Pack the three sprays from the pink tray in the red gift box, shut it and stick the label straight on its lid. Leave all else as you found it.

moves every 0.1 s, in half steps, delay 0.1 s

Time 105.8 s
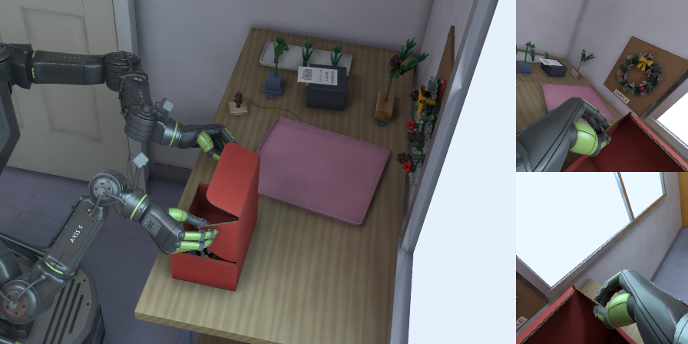C545 R483766473586543527530501404000t516537624i523552624m508551625r490543556l478542550e389800452 L493766525570541442436501424000t517461624i523447624m505448624r490457556l478458551e419765603

R499496517t499519492i498492496m497493496 L493498487t499483493i499507497m501506497
R500498535499498499500t498515494i498493497m498494496 L488500478500504503500t498486495i499506498m501504498
R498502551499500499500t499512496i499494498m499494497e513500523 L483502470t498489496i499505499
R491508546t499510497m500494497 L475506474500506503500t497491497i499506498m500505498
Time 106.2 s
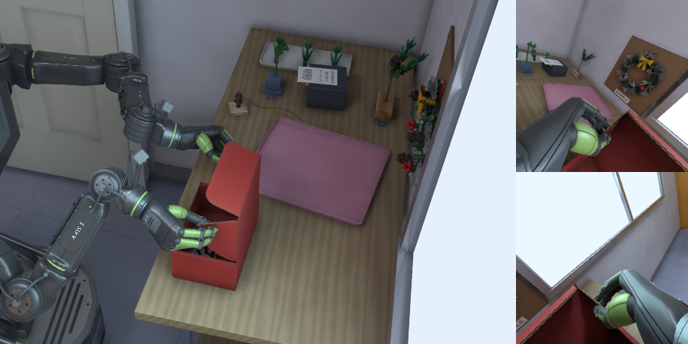C545 R482766476587542524527500404001t515538624i523555625m507554626r490543556l478542550e391800455 L492766523570542443437500423003t517462624i524442626m507444626r490457556l478458551e419765601

R486516532t498508497i499493498 L472514482t497492497i499508497m499507497
R484522523t497508497 L472522488t497492497
R484526518t497508497m499492496 L473524492t497492498i498510497m499507497
R485528516t498508498 L476526492i498510497
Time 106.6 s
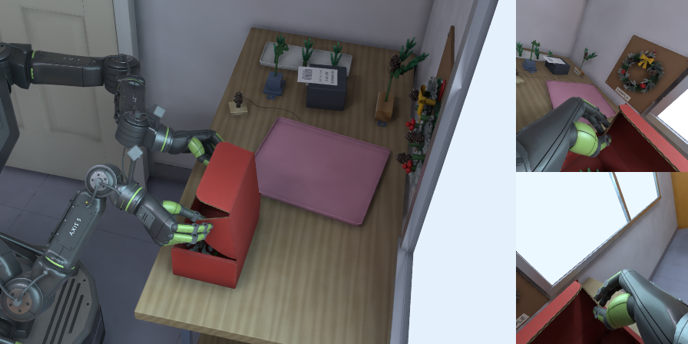C545 R478769479588541525527499404004t514536624i523556626m507554626r490543556l478542550e389803454 L487770523570542442436500423008t515465625i525440627m506445626r490457556l478458551e419768602

R487530515t499508498i499492497m499493497 L478528494t498492497
R487532512m499494498 L480530494t499491497m500504498
R488532511m499495498 L482530495t500491497
R491530508500492503500 L483530497501510501500
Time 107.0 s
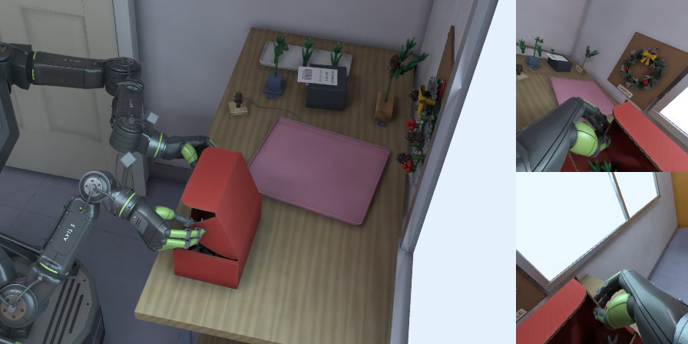C545 R475775480588541525528500404005t514535624i524556626m507553626r490543556l478542550e385807453 L484775524570542442436500423007t514465625i525439627m506446625r490457556l478458551e419771604

R491530505500488503500e474514481 L486528499501514501500m500502499e498512524
R491530505499486501500t500509498e471512478 L489528500500514503500e498510524
R494530505500486500500t501509498e472512482 L492528500500514503500
R496528504501488501500 L493528498501514501500i498511497
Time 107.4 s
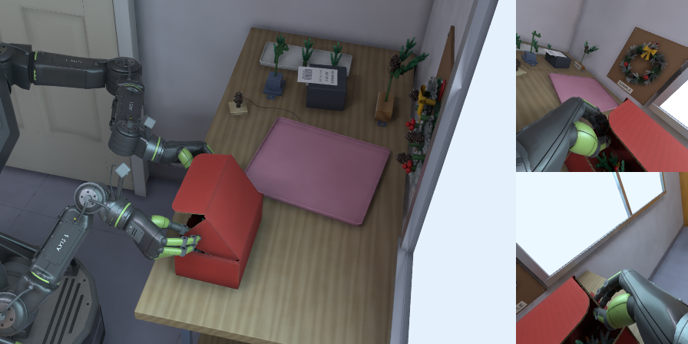C545 R473780480586541530534499406006t514534625i524556626m507553626r490543556l478542550e379810449 L482781525566542437431500427007t514465625i525439627m506446625r490457556l478458551e419774609

R498526504500490503500 L494524497
R500516506
L495506494500506503500t501492497m500501500
hold
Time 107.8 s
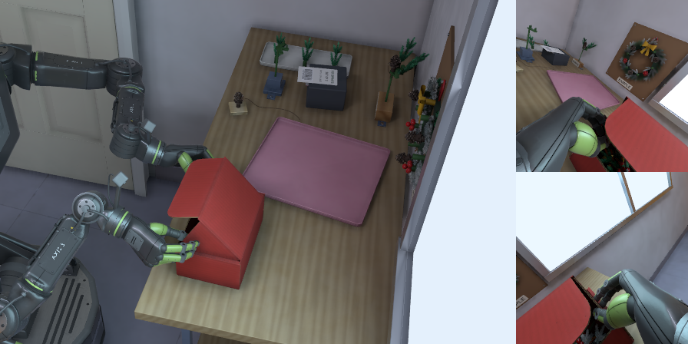C545 R472784479585541533536499407006t514534625i524556626m507554626r490543556l478542550e376811448 L482784525564542436429500429007t514465624i525439627m506446625r490457556l478458551e418776611

hold
R500502506t501508498i498494499m500497499 Lt502492498m500499500
R497500506t500503499i499498499m500499499 Lt502494499i498510497r500501501l500500501
R484500509t500499500i500501500m500501500 Lt502495499i498509497m500498501r500501502
R471498513t500496500i500503500m500503500 Lt501496499m500502499l501501502
